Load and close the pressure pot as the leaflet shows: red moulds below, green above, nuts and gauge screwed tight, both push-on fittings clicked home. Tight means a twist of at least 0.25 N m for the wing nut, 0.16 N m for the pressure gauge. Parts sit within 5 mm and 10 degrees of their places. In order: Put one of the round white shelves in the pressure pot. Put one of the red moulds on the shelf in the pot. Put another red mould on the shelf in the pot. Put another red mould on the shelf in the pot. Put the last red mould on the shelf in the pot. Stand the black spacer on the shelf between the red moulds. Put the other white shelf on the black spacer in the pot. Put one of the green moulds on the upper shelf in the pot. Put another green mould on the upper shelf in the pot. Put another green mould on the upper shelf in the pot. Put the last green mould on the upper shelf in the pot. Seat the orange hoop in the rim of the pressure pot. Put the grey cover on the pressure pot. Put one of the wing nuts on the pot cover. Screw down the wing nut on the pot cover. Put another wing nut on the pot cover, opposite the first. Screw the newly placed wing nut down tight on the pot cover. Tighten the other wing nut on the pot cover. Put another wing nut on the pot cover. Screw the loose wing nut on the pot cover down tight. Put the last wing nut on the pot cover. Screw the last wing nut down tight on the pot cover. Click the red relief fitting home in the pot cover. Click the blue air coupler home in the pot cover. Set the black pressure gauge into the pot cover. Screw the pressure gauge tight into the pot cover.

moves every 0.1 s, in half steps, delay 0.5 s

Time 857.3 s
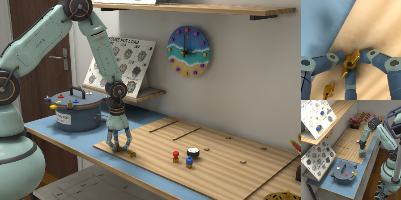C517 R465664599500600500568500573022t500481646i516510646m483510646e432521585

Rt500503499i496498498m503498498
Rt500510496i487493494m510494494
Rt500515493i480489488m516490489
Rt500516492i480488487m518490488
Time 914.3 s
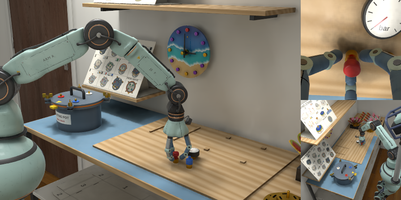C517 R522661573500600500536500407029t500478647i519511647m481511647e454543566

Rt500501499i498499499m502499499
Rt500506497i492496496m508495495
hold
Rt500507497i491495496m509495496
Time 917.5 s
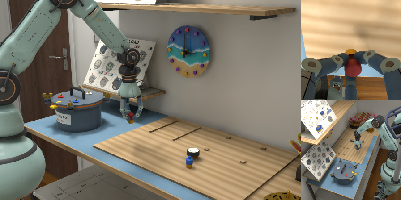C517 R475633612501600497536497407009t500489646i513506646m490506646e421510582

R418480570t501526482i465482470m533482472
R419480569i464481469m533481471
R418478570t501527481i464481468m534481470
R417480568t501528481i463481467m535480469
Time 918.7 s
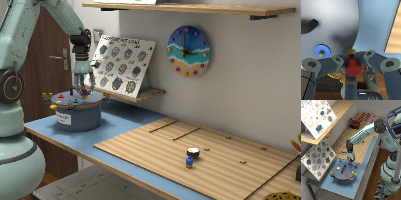C517 R421619657501600495536495407009t500489645i513506646m490506646e394503595

R428508559500500500500t501532475i458478456m540477458
R453516538t501533474i457478454m541477456
R479520519
R492514507501500502500t501532475m542478455
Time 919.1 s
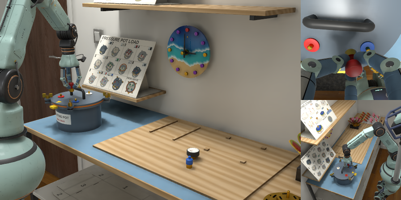C517 R402615672501600495536495407009t500490645i513506646m490506646e387506602

R498506501
hold
hold
R502510499495500498500
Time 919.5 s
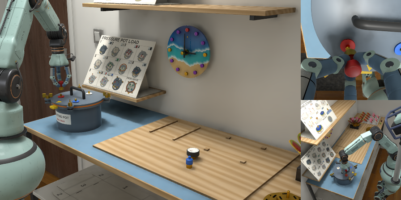C517 R389618682502600494536494407008t500491644i512507646m489505646e382511610

R499520498491500496500
R497522499492500498500
R500518500t501531475i458477453m543479455
R502514499
R500512500
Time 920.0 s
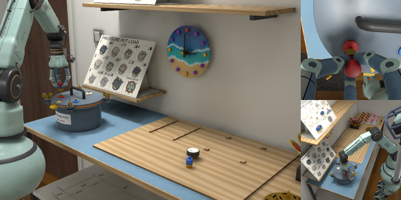C517 R389619683501600494536494407008t500491644i512507646m489505646e382512611

R500508500
hold
hold
R500506500t501531476i457477452m543480454
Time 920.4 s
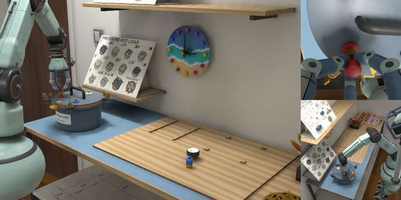C517 R389623683502599489536489407008t500491644i512507646m489505646e382515615

R500512500
R500514500
R500520500t501531477i457478454
R500526500
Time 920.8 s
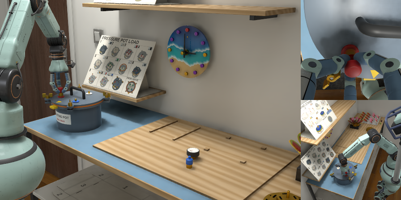C517 R389625682502599489536489407008t500491644i512507646m489505646e382516616

R500532500t500532474i459476456m542477454
hold
hold
R500522500
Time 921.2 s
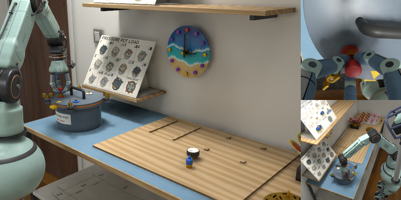C517 R389626682502599490536489407008t500491644i512507646m489505646e382516616

R500514500
R502506499
R502498499
R502496499
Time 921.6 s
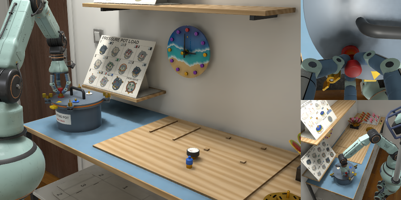C517 R389626682503599489536489407008t500491644i512507646m489505646e382516617

R502496499502500499500
hold
hold
Rt500518489i475486482m526486481
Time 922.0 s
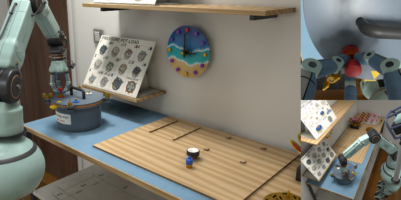C517 R389626683502599489536489408008t500491644i512507646m489505646e382516616

Rt500501500i499500500m501500500
Rt500498500i502501500m498501500
Rt500496500i503502500m497502500
Rt500490499i508505499m491506499
Rt500483500i513508499m487509499
Ri510506500
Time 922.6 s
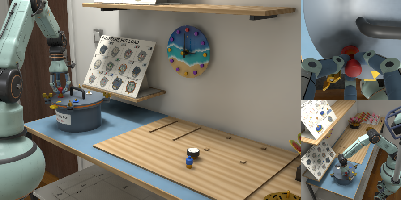C517 R389626683503599488536488407008t500491645i512507646m489505646e382516616

Rt500492501i505503500m494504500
Rt500499501i501501501m499501501
hold
hold
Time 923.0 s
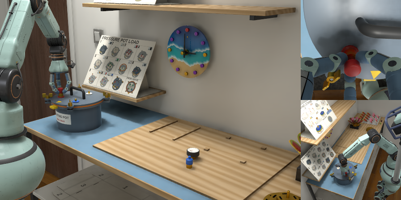C517 R389625682503599489536489407018t500484645i516509646m484507647e382516616

Rm501500500
hold
hold
hold
hold
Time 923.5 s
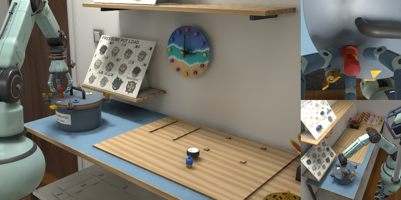C517 R389625682503599489536489407042t500472646i525515647m475514647e382516616

R500490500
R500470500
R514454488
R537448468
R562460447500502500500
R578486435
R584506429502502499500
R582514430502502499500
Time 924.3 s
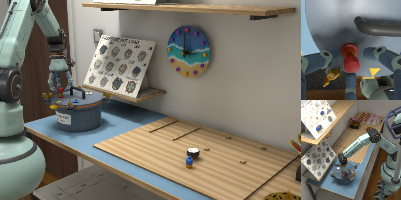C517 R389622683503599489536489407042t500472647i525515647m475514647e381515615

R584516429500502500500
R586520428500502500500
R585520431502504499500
R584520429
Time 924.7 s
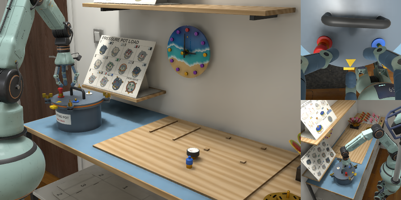C517 R401615672503599490535490407042t500472647i525515647m475514647e386508605

R582520430502502499500
R584522429502502499500
R584520429500504500500
R585520431500504500500
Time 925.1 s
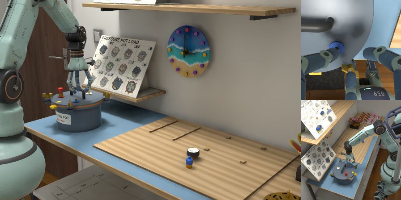C517 R419618657502600491534491406042t500472647i525515647m475514647e392504597

R583520432502504499500
R584520429
R584520429502502499500
R584522429502504499500
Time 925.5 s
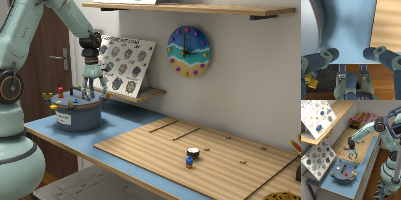C517 R437623642502600493532493405042t500472647i525515647m475514647e399503591

R584520429
R582520430500502500500
R582520430502504499500
R583520432502504499500
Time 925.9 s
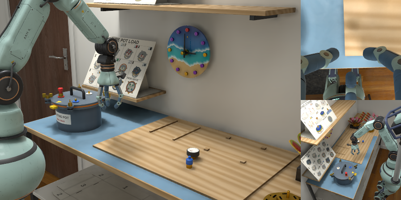C517 R456627626501600494529494404042t500472647i525515647m475514647e408505587

R583520432
R584520429502504499500
R584520429
R584520429
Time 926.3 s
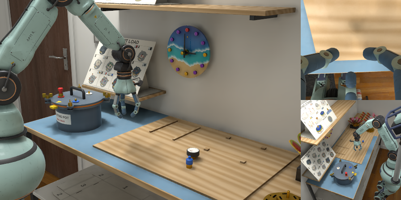C517 R474632611500600496527496404042t500472647i525515647m475514647e419509582

R583520432500502500500
R583520432502504499500
R584522429502504499500
R582524430
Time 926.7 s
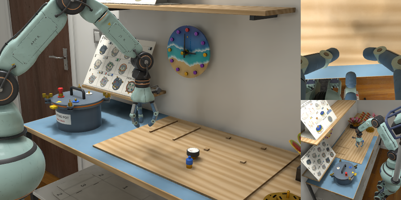C517 R493636596500600498524498403042t500472647i525515647m475514647e431515576

R580526434501502497500
R574528440501502497500
R559528450500502500500
R537526468500502500500
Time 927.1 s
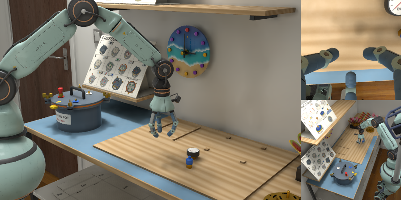C517 R511641581499600499522499402042t500472647i525515647m475514647e443525569

R519516485
R507506496
hold
hold
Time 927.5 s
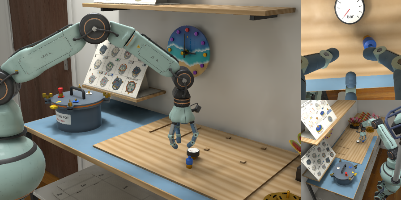C517 R528646566500600500521500402042t500472647i525515647m475514647e453539561

hold
R500514500
R501528502
R501536502
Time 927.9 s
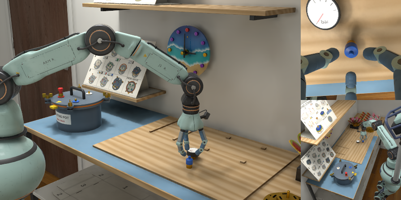C517 R534650561499600500520500402042t500472647i525515647m475514647e457546559

R501538502
R500532500
R500522500
hold
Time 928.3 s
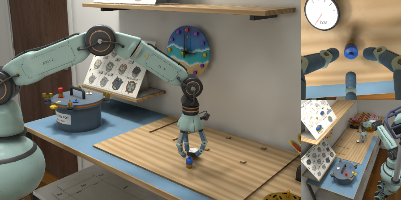C517 R534652561500600500520500402042t500472647i525515647m475514647e457547559

R500502500
hold
hold
R500500500t500505500i495497500m505497500
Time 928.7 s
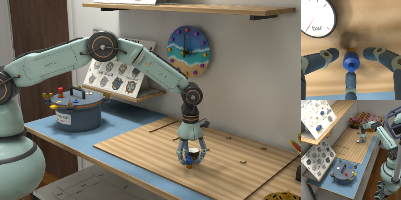C517 R534659562500600500520500402042t500472647i525515647m475514647e459551559

hold
Rt500505500i495497500m505497500
Rt500505500i495497500m505497500
Rt500505500i495497500m505497500
Rt500505500i495497500m505497500
Rt500505500i495497500m505497500
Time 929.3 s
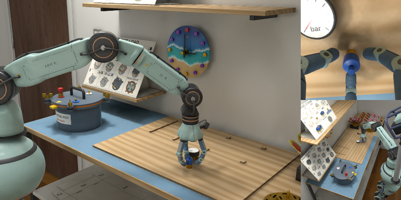C517 R534660562500600500520500402040t500473647i524514647m476514647e459552559

Rt500501500i498499499m502499499
Rt500515493i480489488m520488488
R500502500t500528482i465480471m536479470
Rt500537472i457475455m544475455
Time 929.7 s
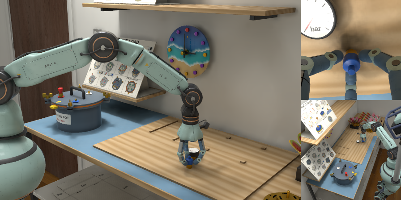C517 R534660562500600500520500402026t500479647i518511647m482510647e459552559

Ri458476457m543476456
Rt500534474
hold
Rt500533476
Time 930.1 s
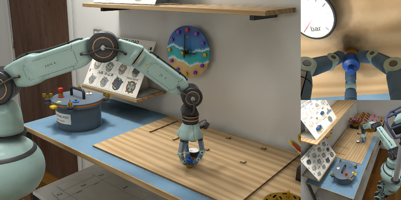C517 R534660562500600500520500402020t500482647i516509647m484509647e459552559

hold
hold
hold
R498482501
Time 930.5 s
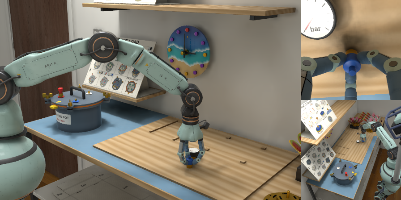C517 R534660562500600500520500402018t500485645i515510646m485509646e459552559

R491464508
R466456529
R439458551
R424462561
R419468564500500500500
R419472564
R420474566
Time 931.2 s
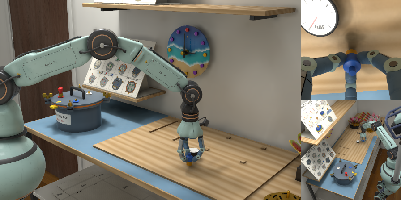C517 R533656562500600500520500402018t500485645i515510646m485509646e458549559

R420476566
R419476564i458474457m543477456
R419474564498500501500
R421476563
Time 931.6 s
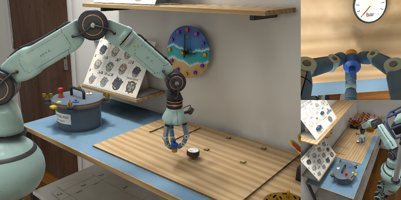C517 R518648574501600500520500402018t500485645i515510646m485509646e449533566

R422476565
R420476566
R418476567
R420476566
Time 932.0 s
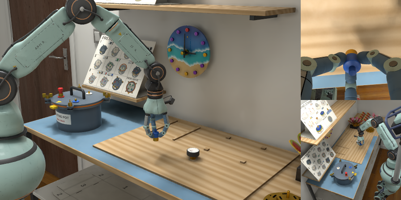C517 R500643589501600500520499402018t500485645i515510646m485509646e437521573

R422476565499500503500
R420476566
R421476563
R419476564
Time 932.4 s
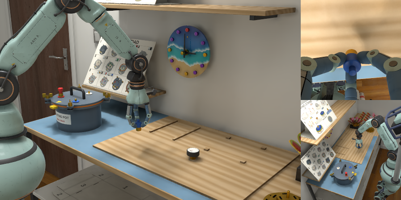C517 R483637603501600499520498402018t500485645i515510646m485509646e426513579

R420476566
R422476565
R420476566
R421476563
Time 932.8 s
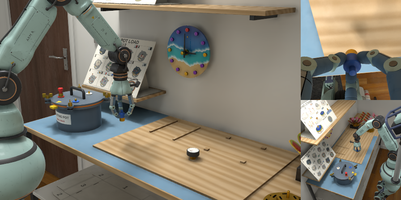C517 R466632617500600498520498402018t500485645i515510646m485509646e415507584

R422476565499500503500
R420476566
R420480566
R420480566
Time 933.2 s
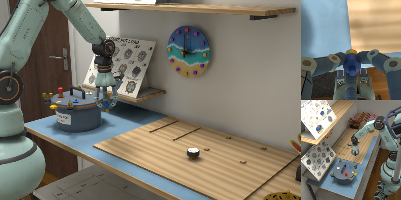C517 R448627632500600498520498402018t500485645i515510646m485509646e405503587

R426486560
R434490554
R453500538500500500500
R472506523
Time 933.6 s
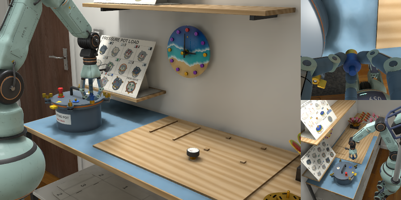C517 R431622646500600497520497402018t500485645i515510646m485509646e397502591

R488506511
R498502504501500502500
hold
hold
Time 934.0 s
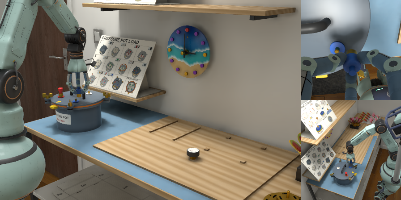C517 R414618659500600497520497402018t500485645i515510646m485509646e391503595

hold
R502508499t500532477m543477455
R502518499501500497500
R500520500
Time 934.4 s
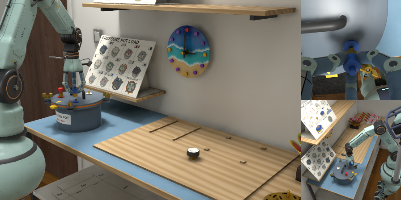C517 R410619662500600497520497402018t500485645i515510646m485509646e390504598

R498516501
R500514500
R500512500
hold
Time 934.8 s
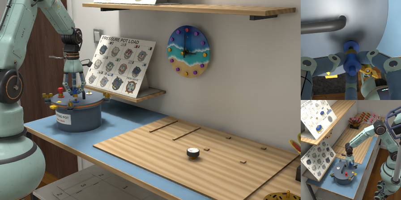C517 R411621662500600497520497402018t500485645i515509646m485509646e390504598

R500502500
hold
hold
R500506500
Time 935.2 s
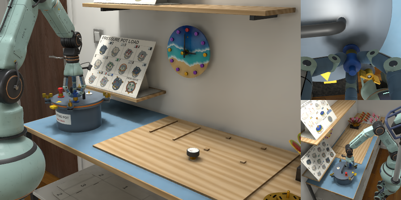C517 R411624662501600497520497402018t500485645i516509646m485509646e390505600

R500512500
R500516500
R500524500m543478456
R500530500t500533475m541475458
R500534500
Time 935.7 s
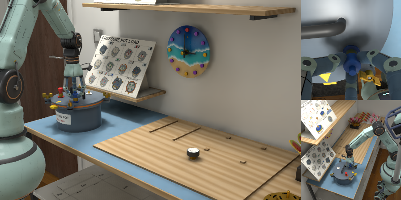C517 R411625662501600497520497402018t500485645i516509646m485509646e391506600

hold
R500532500t500533476i458475458m541475459
hold
hold
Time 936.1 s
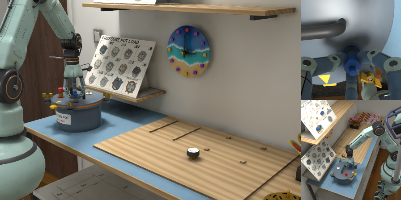C517 R411626662501600498520497402018t500485644i516510646m486510645e391506601

R500526500
R500520500
R500512500
R500506500
R500500500
R500496500
R500496500
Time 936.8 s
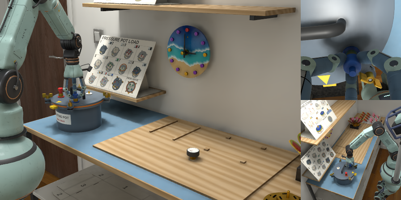C517 R411626662501600498520497402018t500485644i516509645m486509645e391506601

R500496500
hold
hold
Rt500519490i475485484m525486484
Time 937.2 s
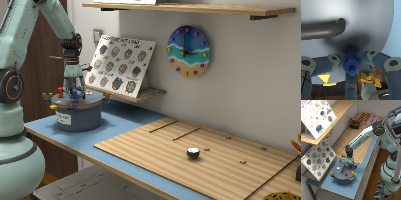C517 R411626662501600497520497402018t500484644i516509645m485509645e391506601

Rt500499500i499500500m501500500
Rt500498500i501501500m499501500
Rt500496499i503502499m497502499
Rt500490500i509505499m490505499
Rt500476501i519511499m479512499
Rt500481502i516509501m482510501
Rm489506501
